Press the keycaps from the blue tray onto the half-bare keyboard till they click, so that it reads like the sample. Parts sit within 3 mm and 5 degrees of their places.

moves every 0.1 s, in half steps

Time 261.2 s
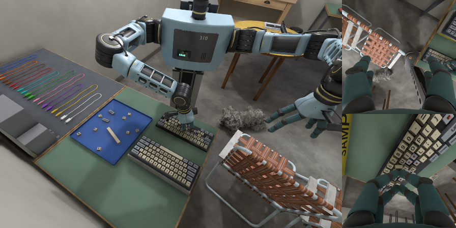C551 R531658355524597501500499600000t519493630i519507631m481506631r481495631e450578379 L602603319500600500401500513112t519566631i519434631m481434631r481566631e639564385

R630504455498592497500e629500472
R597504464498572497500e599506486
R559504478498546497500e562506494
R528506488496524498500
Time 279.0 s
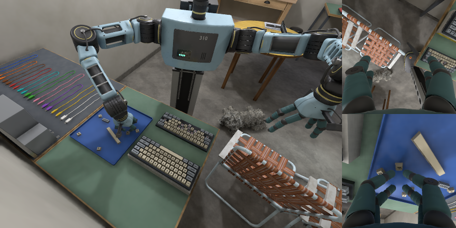C551 R453667359501597526400500503014t518485631i519515631m481515631r481485631e416583405 L602603319500600500401500513112t519566631i519434631m481434631r481566631e639565385

R500516504t500504500i500495500m500495500r500504500
hold
R501504502t500504500i500495500r500505500
Rt500504500i500495500m500495500r500505500
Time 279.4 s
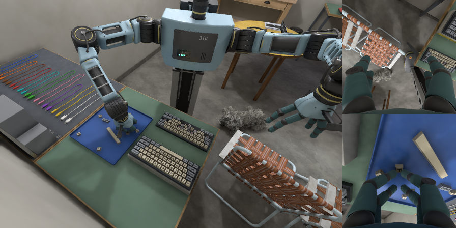C551 R453669359501597526400500503005t518489631i519511631m481510631r481489631e416584404 L602603319500600500401500513112t519566631i519434631m481434631r481566631e639565385

Rt500504500i500495500m500495500r500505500
Rt500504500i500495500r500505500
Rt500505500i500495500m500496500r500505500
R499500503t500502499i500496498m500496498r500504498
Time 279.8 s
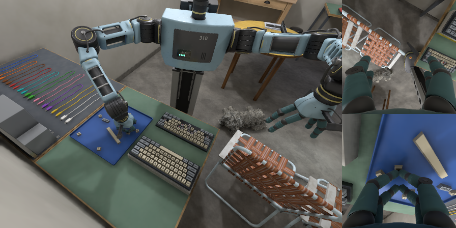C551 R453669359501597526400500503000t518493631i519507632m481507631r481493631e416584404 L602603319500600500401500513112t519566631i519434631m481434631r481566631e639565385

R499500503t500507496i500489494m500488494r500511494
R499498503t500513493i500479488m500479489r500520489
R502490503t500516492i500476486m500477487r500523487
R513478506500494500500t501513494i500480489m500481490r500519490
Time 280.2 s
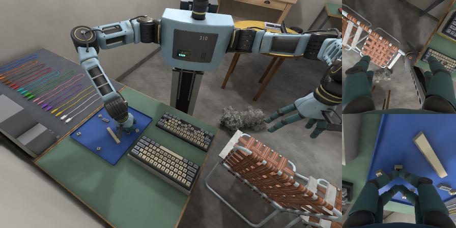C551 R453668359501597526400500502000t518493631i519506631m481505630r481495630e416584405 L602603319500600500401500513112t519566631i519434631m481434631r481566631e639565385

R531468509500486500500t501509497i500486494m500488495r500512495
R566466516500472500500t500508497i500487494m500489495r500511495
R598468522500460500500t500508497
R629472522500450500500e556482435
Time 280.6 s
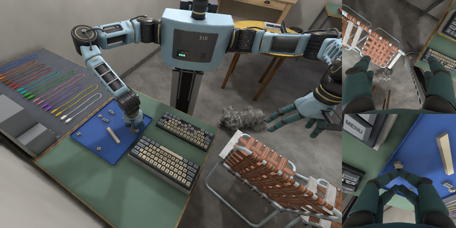C551 R466663362496597525401500484000t518493631i519507631m481505631r481494631e418582401 L602603319500600500401500513112t519566631i519434631m481434631r481566631e639565385

R646476520500444500500i500486493m500487494r500512494
R655480515500440500500t500510496i500484492m500485493r500515493
R659484510502438499500t500512494i500481490m500483491r500517491
R661486502501438497500t500513493i500479488m500481489r500519489
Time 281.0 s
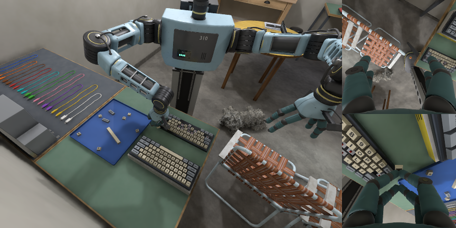C551 R493659364486596522414499449000t518493631i519507631m481505631r481494631e434580387 L602603319500600500401500513112t519566631i519434631m481434631r481566631e639565385

R661490495501438497500t500514493i500477487m500479488r500521488
R660494486499438498500t501516491i500475485m500477486r500523486e651508444
R656498479499440498500e658514459
R633502479499450498500e636514477
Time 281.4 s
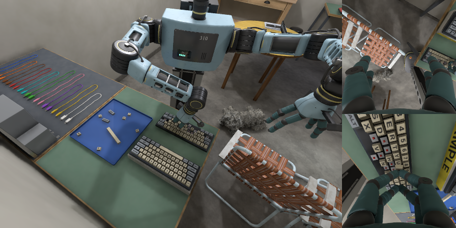C551 R521658360478596516439499421000t518494631i519507632m481505631r481495631e460581376 L602603319500600500401500513112t519566631i519434631m481434631r481566631e639565385

R601506480500462496500
R558508488498476497500
R528510492498488497500
R508512498
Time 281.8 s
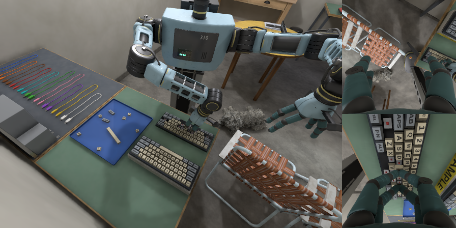C551 R532660358477596513450500413000t518494631i519507632m481505631r481495631e475584375 L602603319500600500401500513112t519566631i519434631m481434631r481566631e639564385

R500514500t500511494i500481490m500483491r500517491
R498512501t500507497i500487494m500489495r500511495
R498510501
hold
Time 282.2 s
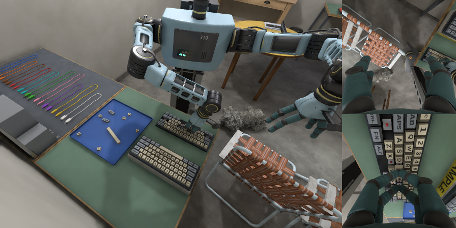C551 R532662358478597513450500413000t518493631i519507632m481505631r481494631e475585375 L602603319500600500401500513112t519566631i519434631m481434631r481566631e639564385

hold
hold
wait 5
R495504503500496500500
R495510503500492500500
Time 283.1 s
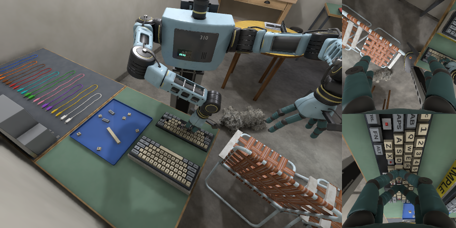C551 R531663358477597513452500413000t518493631i519507632m481505631r481494631e475585375 L602603319500600500401500513112t519566631i519434631m481434631r481566631e639564385

R495514503
R497514502
R498516501
R499518503
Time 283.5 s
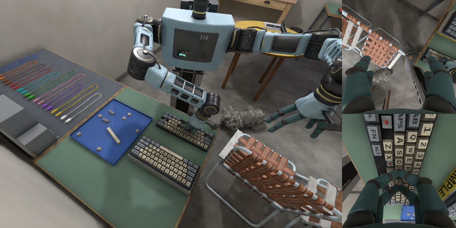C551 R531665358477597512453500411000t518493631i519506631m481505631r481494631e475586375 L602603319500600500401500513112t519566631i519434631m481434631r481566631e639564385

R498520504
R496522505t500509496i500485493m500486493r500514493
R495522503t500511495i500483492m500484492r500516492
R495520503t500512494i500480490m500482490r500518490
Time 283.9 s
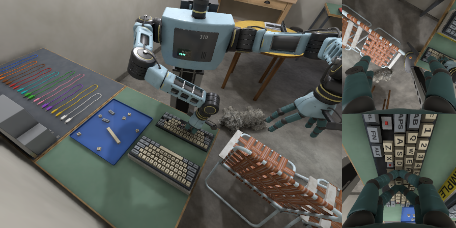C551 R531666358478597511453499412000t518493631i519507631m481505631r481494631e475587375 L602603320500600500401500513112t519566631i519434631m481434631r481566631e639564384

R495508503t500514493i500478488m500480488r500520488
R497496502t500515492i500476487m500478487r500522487
R497486502t500516492i500475486m500477486r500523486
R497478502
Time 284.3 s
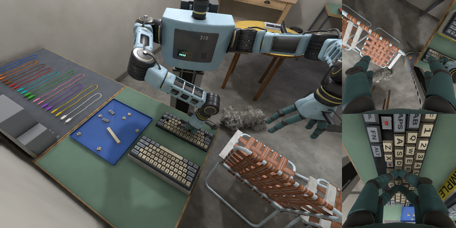C551 R531665358477597512454500411000t518494631i519505631m481505631r481495631e475587375 L602603319500600501401500513112t519566631i519434631m481434631r481566631e639564384

R498478504
hold
hold
hold
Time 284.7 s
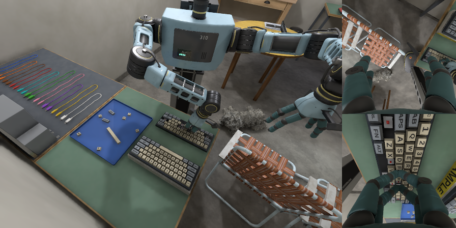C551 R531663358477597512453500411000t518495630i519505631m481505631r481495631e475585375 L602603319500600500401500513112t519566631i519434631m481434631r481566631e639564385

hold
R484492508500506500500
R465486512500514500500t500509495i500484491m500484491r500516491
R431482521500526500500t500498499i500499497m500499497r500501497
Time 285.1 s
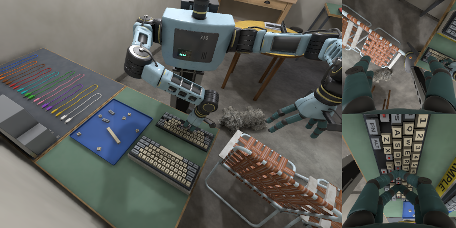C551 R529662359478597513450500413000t518494630i519505631m481505631r481495631e472584375 L602603319500600500401500513112t519566631i519434631m481434631r481566631e639564385

R400484529500536500500t500491501i500510500m500510500r500491500
R373488534500546500500t500490501i500511501m500511501r500490501
R357490539501552502500m500509501
R349492541501556502500
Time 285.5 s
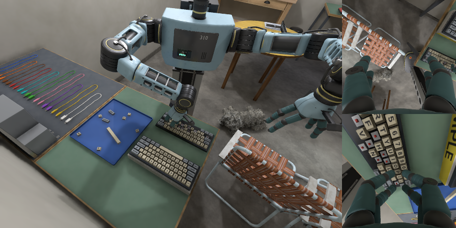C551 R506659365483597518427500431014t518484631i519514631m481515631r481485631e451581378 L602603319500600500401500513112t519566631i519434631m481434631r481566631e639564385

R346496543501556502500t500499500i500502500r500498500e357482574
R346498543503556501500t500501500e365488590
R348500542503556501500e375492603
R348502542503556501500i500499500m500499500r500501500
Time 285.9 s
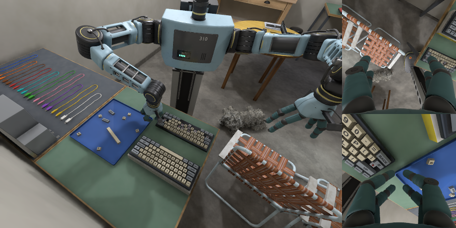C551 R479659372490597523408501460015t518485631i519516631m481516631r481484631e426579393 L602603319500600500401500513112t519566631i519434631m481434631r481566631e639565385

R348506542501556502500
R349510541501556502500
R353512539501556502500
R376514532502546503500
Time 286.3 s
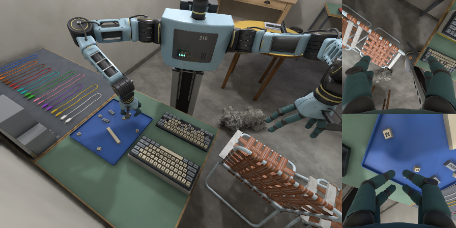C551 R453661378499597525400501493014t518485631i519515631m481515631r481485631e409581418 L602603320500600500401500513112t519566631i519434631m481434631r481566631e639565385

R405516525502536503500
R444514516502522503500
R470512509501512502500
R488512507
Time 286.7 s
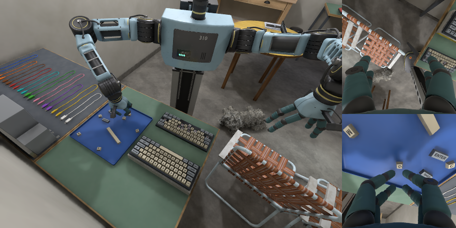C551 R443663381502597526400500507014t518485631i519515631m481515631r481485631e406584428 L602603319500600500401500513112t519566631i519434631m481434631r481566631e639565384

R496514509
R501512509
R502510508
hold
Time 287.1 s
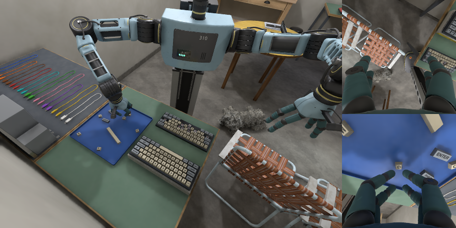C551 R443665382502597526400500507014t518485631i519515631m481515631r481485631e405584429 L602603319500600500401500513112t519566631i519434631m481434631r481566631e639565384

hold
hold
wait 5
R502510503
R500518504500502500500
